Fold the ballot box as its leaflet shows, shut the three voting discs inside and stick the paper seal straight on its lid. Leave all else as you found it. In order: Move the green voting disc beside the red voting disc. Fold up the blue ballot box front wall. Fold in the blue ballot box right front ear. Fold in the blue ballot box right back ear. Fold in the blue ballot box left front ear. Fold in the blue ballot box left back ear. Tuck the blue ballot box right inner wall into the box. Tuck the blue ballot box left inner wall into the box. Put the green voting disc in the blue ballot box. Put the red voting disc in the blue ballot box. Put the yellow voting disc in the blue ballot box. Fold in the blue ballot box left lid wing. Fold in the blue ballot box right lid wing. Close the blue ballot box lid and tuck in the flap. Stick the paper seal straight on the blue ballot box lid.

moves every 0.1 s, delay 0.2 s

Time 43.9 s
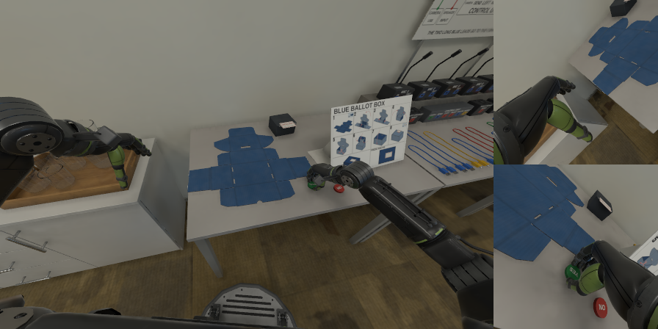C547 R574642353499600504478496597028t516525624i521567625m504570625r488565622l472567609e620599263 L430586324501600499495499400096t515512623i521394624m504394625r487393622l472396602e378576258 E503546

R517485499t500512497i500493498m501493498
R526487498
R535491497t500510498i500493498m501492498r500498500l500498500
R544494497t500509498
R548496497
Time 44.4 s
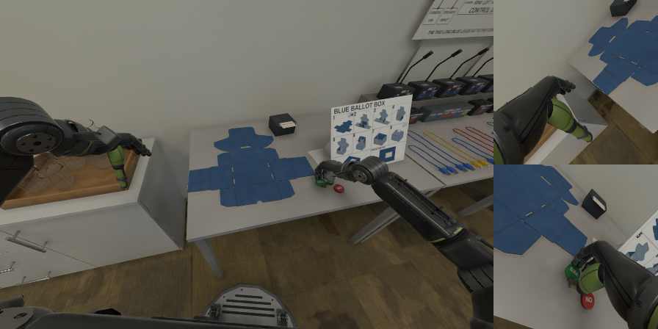C547 R585636353499600504478496597027t516527624i521567625m504571626r488563622l472565609e625593259 L430586324501600499495499400096t515512623i521394624m504394625r487393622l472396602e378576257 E503546

R550497498i499494499
R548498498t500508498i499495499m500495498
R544500498i499496499
R534502498t500506499i500497499
R524505498t500503500
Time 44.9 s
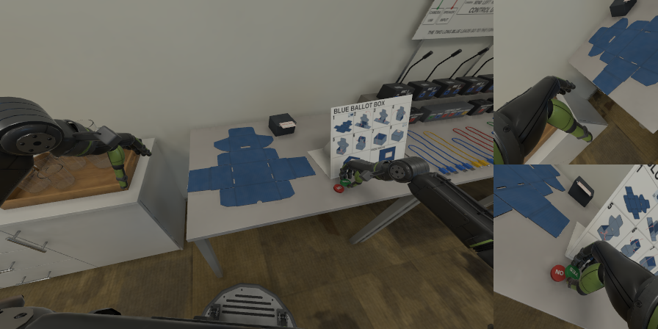C547 R608636352499600503477496597026t516527624i521565625m504571626r488562622l472564609e630587254 L429586324501600499495499400096t515512623i521394624m504394625r487393622l472396602e378576257 E503546

R514508499
R507510499
R502511499
R500510499501501499500t499503500
R499507499t499502500i500501501m500495499
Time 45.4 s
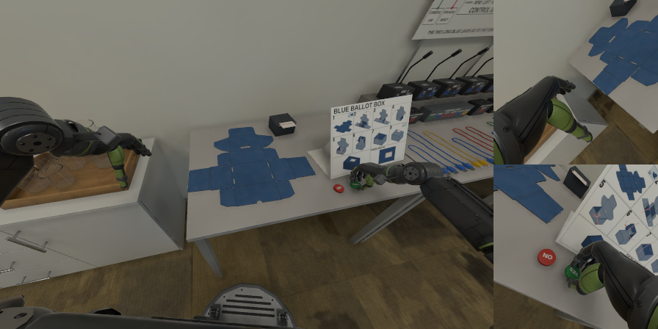C547 R617640352499600503477497597026t516526624i521564624m504570626r488562622l472564609e631587252 L429586324501600499495499400096t515512623i521394624m504394625r487393622l472396602e378576257 E503546

R500504499500500500500m500497500
Rt500502499i500501500m500499500
R500504499t500500499i500502500m500502500r500501500l500501500
Rt500498500i500504500m500504500r500503500l500503500
Rt500496500i500506501m500506500r500506500l500506500
